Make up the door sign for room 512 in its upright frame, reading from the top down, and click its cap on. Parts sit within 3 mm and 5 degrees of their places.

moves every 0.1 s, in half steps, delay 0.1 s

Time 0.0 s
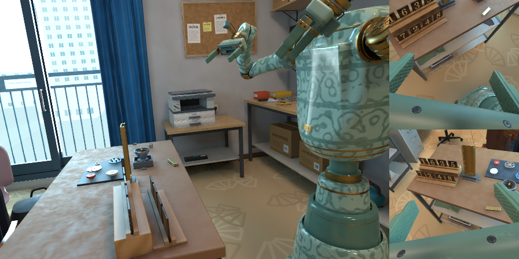C513 R523495516436550442432498573110e571507607 L556498415441573535553503584110e622499348

hold
B501503496
B503511487
L499500498 B506521474
B509532461
B512541450
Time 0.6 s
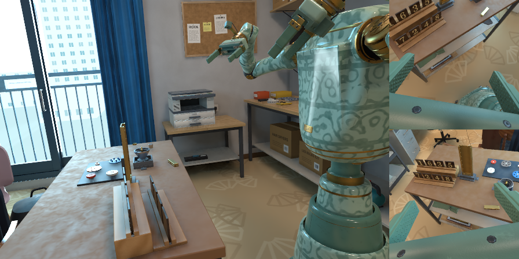C513 R524495517433550445436498577110e575507605 L551498414443573538558503581110e616499343

B514548440
L499500498 B516553433
B518558428
B519559426
B519560425
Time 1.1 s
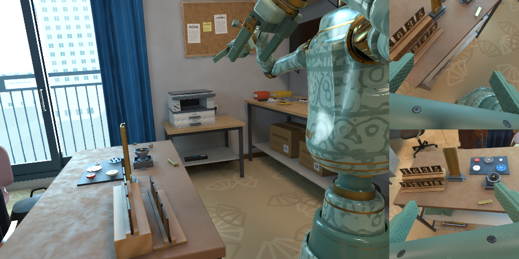C513 R527495514422550463456498590110e597507589 L529498407454573551576503565110e578499325

B518558428
B517553434
B514546442
B511539453
B509530464
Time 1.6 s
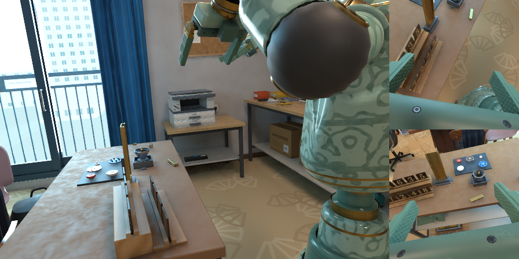C513 R530495511415550485481498598110e619507562 L504498407469573561590503543110e524499315

B506519476
B502509489
hold
hold
R502498499
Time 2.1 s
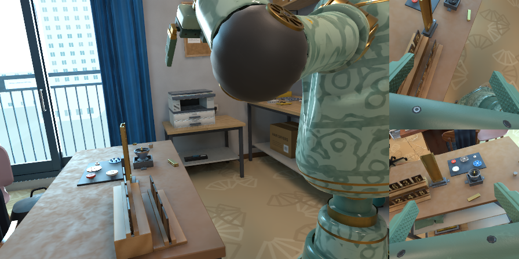C513 R531495511414550489486498599110e622507558 L500498408471573562592503539110e516499315

hold
hold
hold
Le503494497
R500508500e507498502 L498508501e523468477
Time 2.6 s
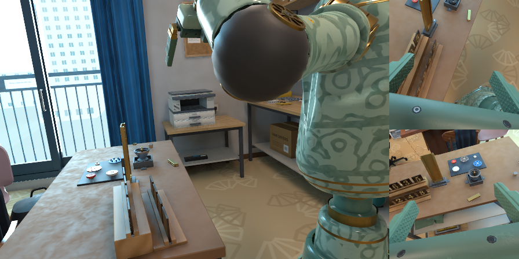C513 R530495510414550489486498599110e622507558 L500498408471573562592503539110e517499314

R498524501e512502507 L494524502499500498500e521480478
R500538500e511512509 L490544503499500496500e504518493
R497552503499500498500e513516511 L488560508499500496500e493548504
R489566505497500497500e510530508 L486572508497500497500e488558508
R489566505497500497500e500542506 L489564505496500495500e489554507
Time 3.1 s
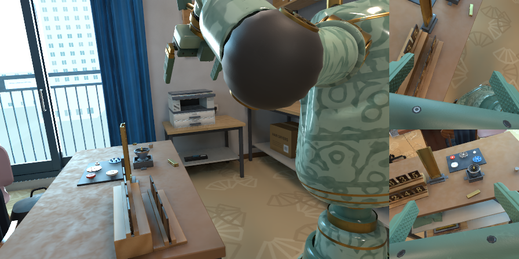C513 R529505511415551489486498599110e625509560 L497509410473574561592501539110e518501312

R491558505497500497500e491548505 L491554505e489546505
R491554505499500496500e489548505 L491552505499500496500e489544505
R489552505499498496500e489544505 L491548505499500496500e489540505
R491548505499498496500e488542508 L491544505497500497500e487536506
R495532504499500496500e485534506 L494530502e489526505
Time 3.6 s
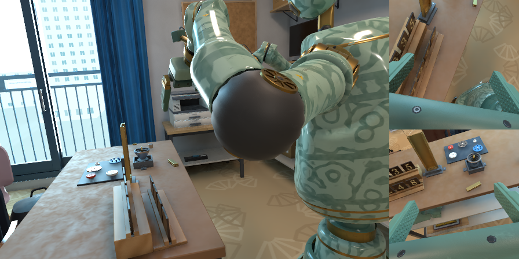C513 R526521512417554487485501599110e623521561 L495524411476576560592498539110e515514314

R499512502 L498512501e496512501
hold
hold
hold
hold
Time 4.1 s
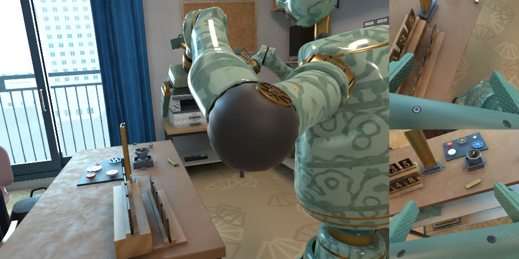C513 R526523513417555487485501599110e621525562 L494527411476577559592498539110e514517314

L491522498499502498460
L482548497498504499460
L476576494496504499460
L471594493496504499466
L465602493494504500500
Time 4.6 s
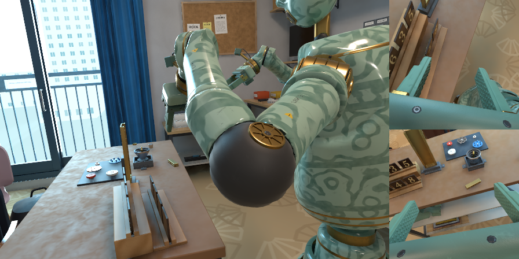C513 R526524513417555487485502599110e621525562 L490539410479578559593498537050e514528316

L460602490494506500500e528598526
L456600489494506500500e531592529
L454596490494504502500
L454582490494504502500
L458566491496504499500
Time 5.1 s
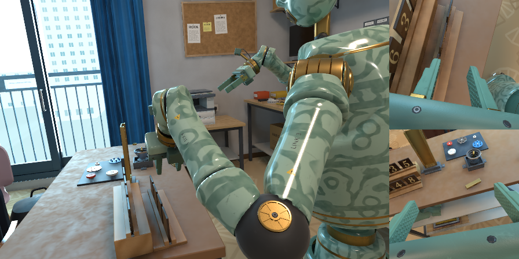C513 R526524513417555487485502599110e621525562 L478566408482581556595498532040e521554323

L465546493496502501500
L476530496496502501500
L489514497
hold
L500500500
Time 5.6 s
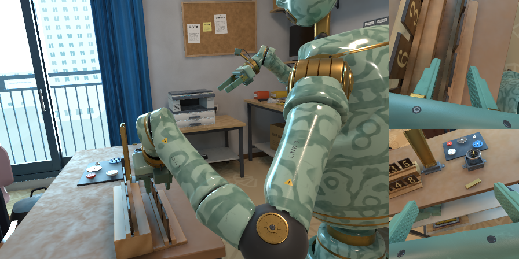C513 R526524513417555487485502599110e621525562 L471575407484582554595499530040e523560327

hold
L500502500500500500487
L501514502501500502500
L502526506e514528515
L502534506
L501534504
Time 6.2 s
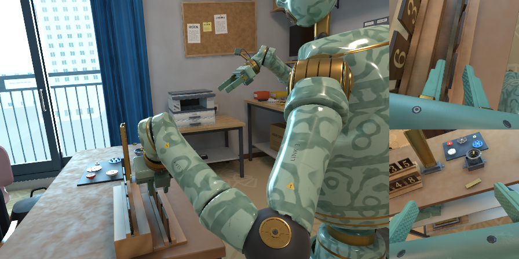C513 R526524513417555487485502599110e621525562 L471579408483582555595500530027e525564329

L502528501
L502518499
L500508500
hold
hold
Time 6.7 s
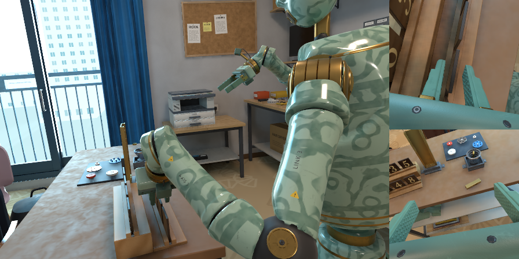C513 R526524513417555487485502599110e621525562 L471585408483582554595500530027e528567330

hold
hold
L500500500500500500473
hold
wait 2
L502496499
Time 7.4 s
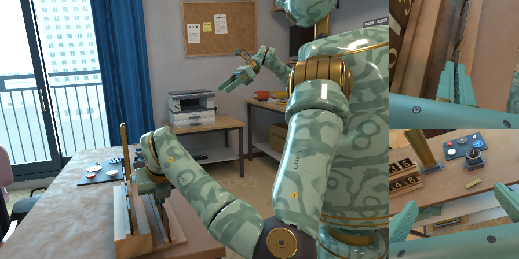C513 R526524513417555487485502599110e621525562 L471585408483582554595500530004e528567330

L502480499
L500460500
L500434500e465462487
L501414502e456448485
L496402507e444434486
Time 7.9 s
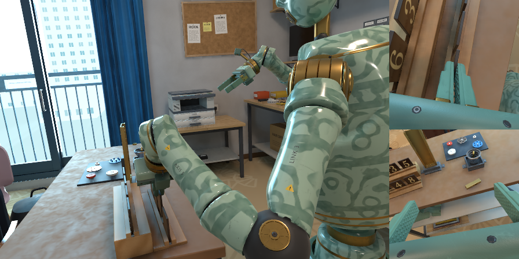C513 R526524513417555487485502599110e621525562 L471576408483582554595500530004e523562328

L494398514e438426494
L487398527502502499500e432430510
L482402538502506499500e430440532
L476408550502508499500e428452553
L473414559502508499500e430460569
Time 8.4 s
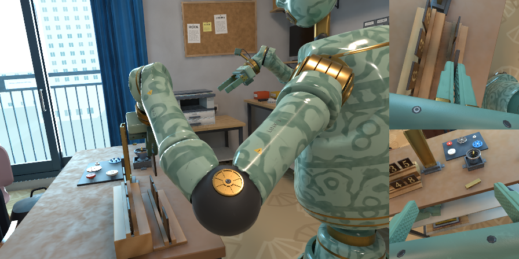C513 R526524513417555487486501599110e621525562 L469550414484582554596500528004e506543330

L470418564502508501500e435460580
L469420567502508501500e442458584
L468428573502508501500
L464436579501506502500
L459452586501506502500
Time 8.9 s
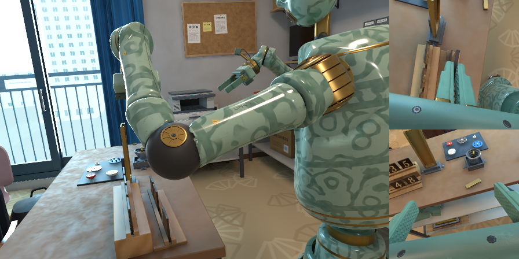C513 R526524513417555487485501599110e621525562 L461529431489582556598499520004e489532351

L457468591
L457486591
L457500586
L463510575
L471514562502500501500
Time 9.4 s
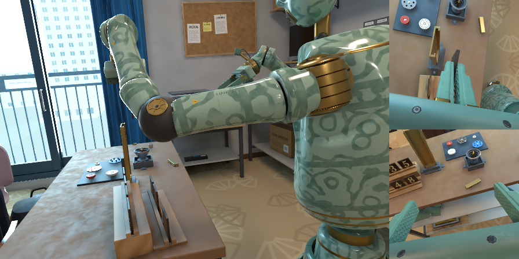C513 R526524513417555487486501599110e621525562 L448522457491583555599499517004e483523382

L479512543
L485510529
L492506515
hold
hold
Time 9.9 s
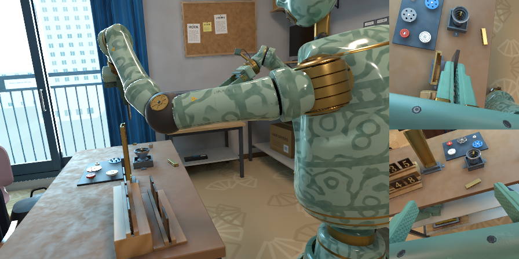C513 R526524513417555487485502599110e621525562 L444524466491582556599500517004e483523389

hold
hold
L489502499500498500500
L477504500500496500500
L471506500501494502500
L473508499501494502500
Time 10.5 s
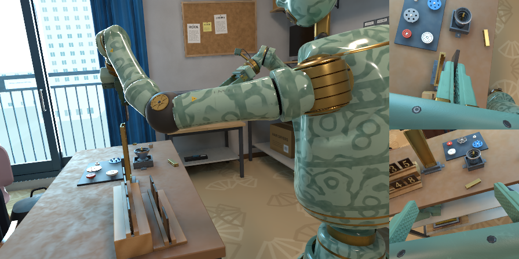C513 R526524513417555487485502599110e621525562 L441525466490582556598499518004e483523390

L481510499
L491510498
L498506499
hold
hold
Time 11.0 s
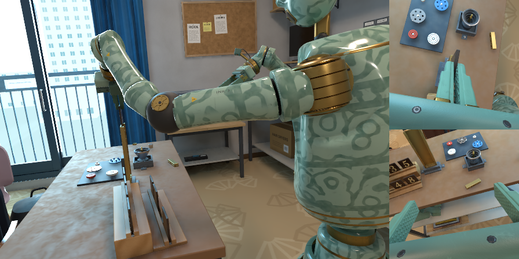C513 R526524513417555487485502599110e621525562 L437528466488582556598500521004e484523391

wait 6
L502500499
L502502499
L501506498
L501508498
L502510499
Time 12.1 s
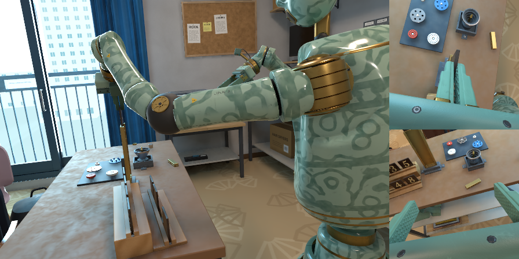C513 R526524513417555487485502599110e621525562 L437529466488582556598500521004e484525390

L502510499
L500510500
L499510498
L501510498
L502508499
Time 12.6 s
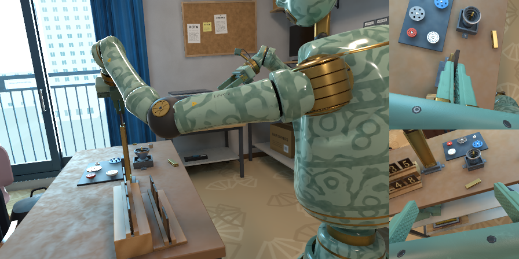C513 R526524513417555487485502599110e621525562 L437532466488582556598500521004e484527390

L502508499
L502510499
L500510500
L500510500
L502510499
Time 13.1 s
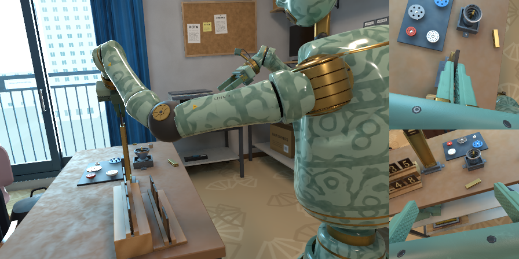C513 R526524513417555487485502599110e621525562 L437535466488582556598500521004e484529390

L501508498
L501508498
L502510499
L500510500
L500508500
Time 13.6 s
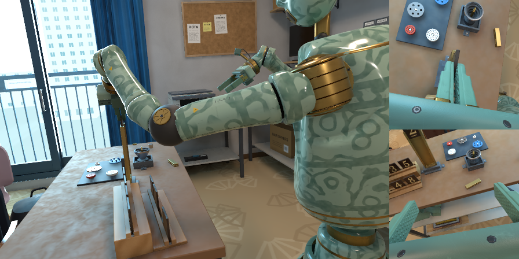C513 R526524513417555487485502599110e621525562 L437537466488582556598500521004e485530389

L502508499
L502506499
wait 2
L502500499
hold
L501500498500500500510
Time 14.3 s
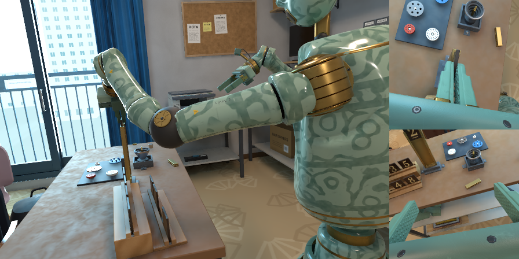C513 R526524513417555487485502599110e621525562 L437539466488582556598500521004e485532389

hold
hold
L500498500
L503488495500500500526
L505468486
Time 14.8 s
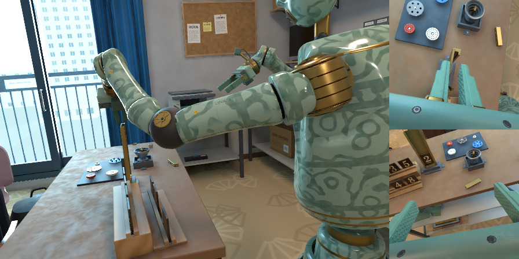C513 R526524513417555487485502599110e621525562 L437539466488582556598500521029e485531388

L510460462500498500500
L517468433500496500500
L523486411
L526498399500498500500e506524409
L528510397500498500500
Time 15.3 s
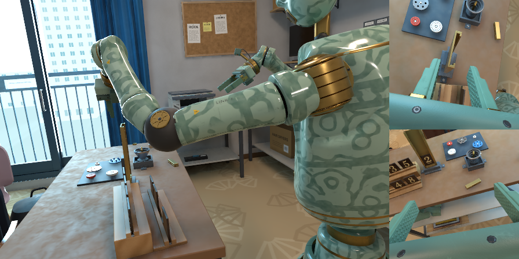C513 R526524513417555487485502599110e621525562 L440532453487582556597500523040e484531377

L530520398499498498500
L528528399499498498500
L526534399499498498500
L527536403498498499500
L527538403498498499500
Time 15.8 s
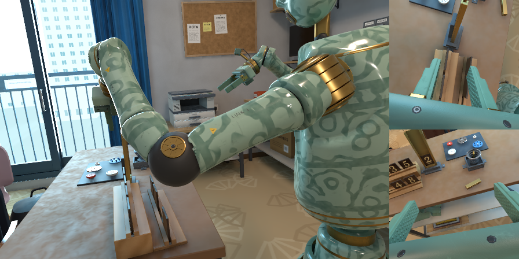C513 R526524513417555487485502599110e621525562 L447538426485581556597501525040e491538350

L527540403499498498500e560514411
L525544404499498498500e566514417
L524550408498498499500e569514427
L525554416498498499500e569532448
L522554428e561550473
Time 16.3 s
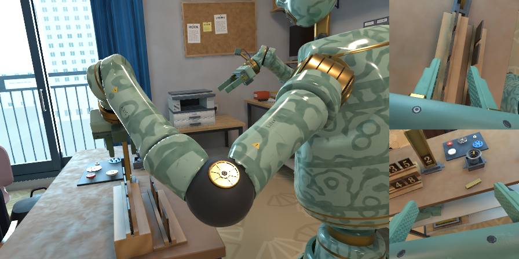C513 R526524513417555487485502599110e621525562 L455551398483582555596500528040e511545325

L516552439500498500500e551562496
L512544453e537560513
L509534466498498499500e524548518
L505522480e513530515
L504510491e505514509
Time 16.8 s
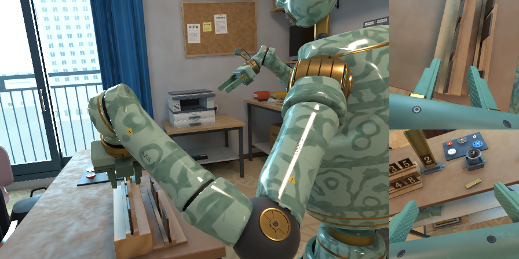C513 R526524513417555487485502599110e621525562 L458562385482582555595500530040e520557326

Le501502502
hold
L500500500
L500508500500500500487
L500524500
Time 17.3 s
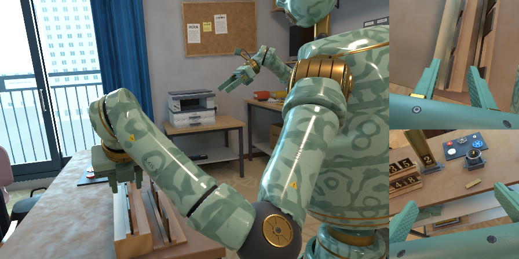C513 R526524513417555487485502599110e621525562 L458563384483582554595500530040e521559327

L498536501
L498538501
L499534498e512528522
L501526498e509528525
L502518499e505520519
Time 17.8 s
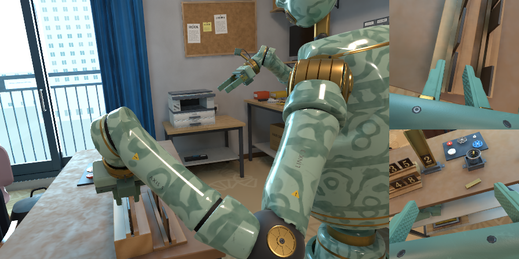C513 R526524513417555487485502599110e621525562 L458572384483582555595500530027e524565331

hold
hold
hold
L500498500500500500473
hold
hold
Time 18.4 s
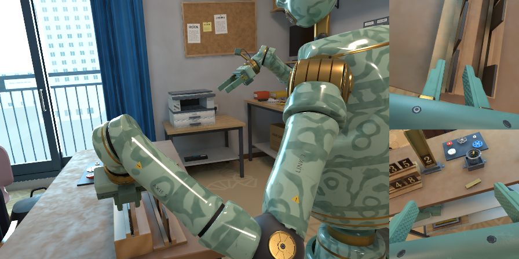C513 R526524513417555487485502599110e621525562 L458574384483582555595500530027e524568334

hold
L500490500
L500470500
L502446499
L502422499
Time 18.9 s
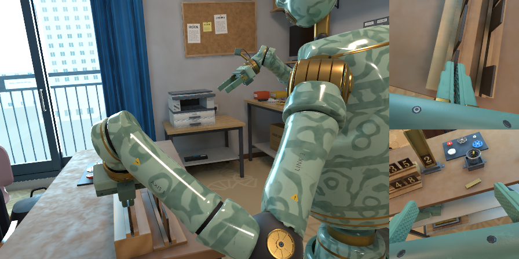C513 R526524513417555487485502599110e621525562 L458571384483582554595500530004e523566332

L500406506e460432469
L497400518
L491404536
L486410554502502499500
L481422567502504501500e436442532
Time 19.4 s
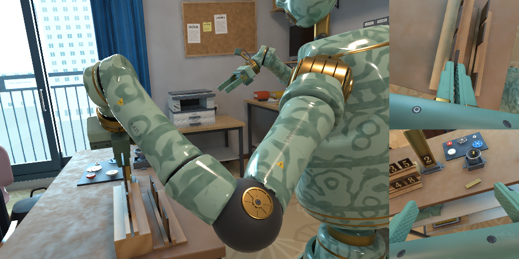C513 R526524513417555487485501599110e621525562 L457548388483583554595500530004e512546325

L479436581502504501500e433464558
L477446591502506501500
L477450596502506501500
L475452598502504501500
L475454598502504501500
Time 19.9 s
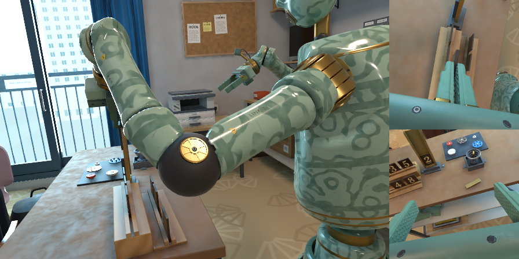C513 R526524513417555487486501599110e621525562 L450529413486582555597499525004e492532345

L476458600502506501500
L476468602501506502500
L475480604
L475492606
L475504604
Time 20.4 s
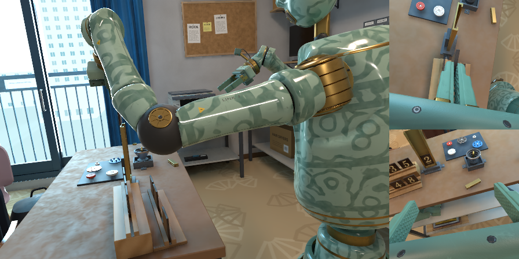C513 R526524513417555487486501599110e621525562 L443521439489582555598499521004e483525371

L476516600
L480520586
L484522571
L488520553
L492514539501502502500e509506541
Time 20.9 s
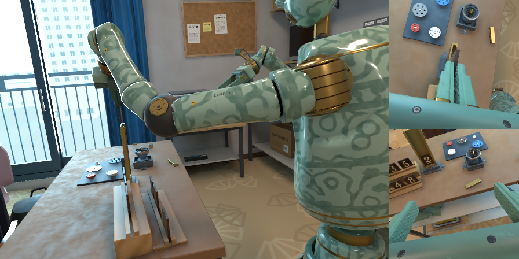C513 R526524513417555487485502599110e621525562 L438525460488582555598499521004e483525388

L498508523
hold
hold
hold
hold
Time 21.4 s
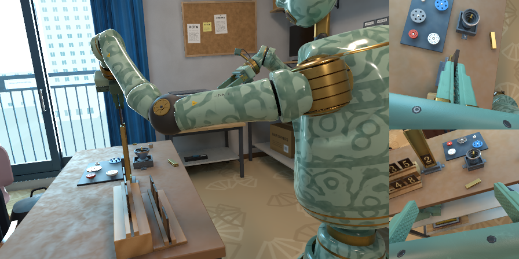C513 R526524513417555487485502599110e621525562 L437527466488582556598500521004e484525394

L501500502
L500504500
L502506499
L502510499
L500510500
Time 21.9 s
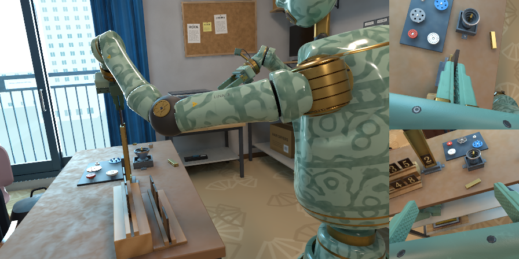C513 R526524513417555487485502599110e621525562 L437528466488582556598500521004e484526394

L500508500
L502508499
L501510498
L501510498
L500510500
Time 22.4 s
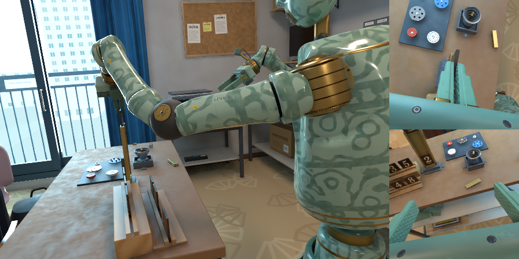C513 R526524513417555487485502599110e621525562 L437531466488582556598500521004e485528393

L500510500
L502510499
L502508499
L501508498
L501510498
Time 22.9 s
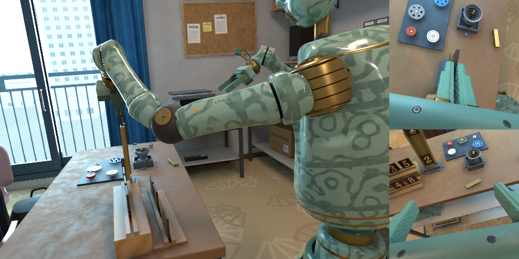C513 R526524513417555487485502599110e621525562 L437534466488582556598500520004e485530392

L500510500
L500510500
L502510499
L501510498
L501508498
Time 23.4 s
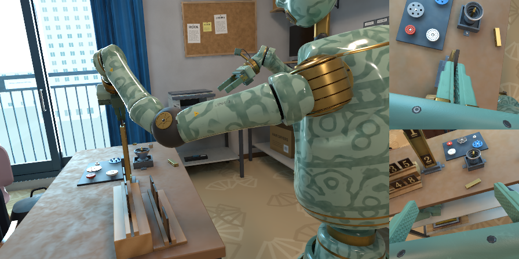C513 R526524513417555487485502599110e621525562 L437537466488582556598500521004e485532392

L500508500
L500506500
L502504499
hold
hold
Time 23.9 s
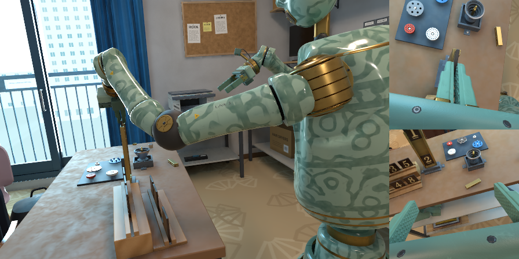C513 R526524513417555487485502599110e621525562 L437539466488582556598500521004e486534392

hold
L500498500502500499510
hold
hold
hold
L503490495498498501526
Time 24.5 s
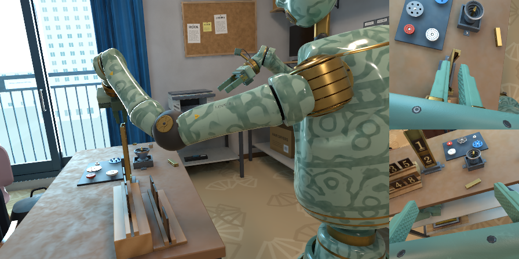C513 R526524513417555487485502599110e621525562 L437539466489582557598500521014e486534392

L503472487
L505462465501498502500
L510468439500496500500
L514486417500496500500
L516504408500496500500
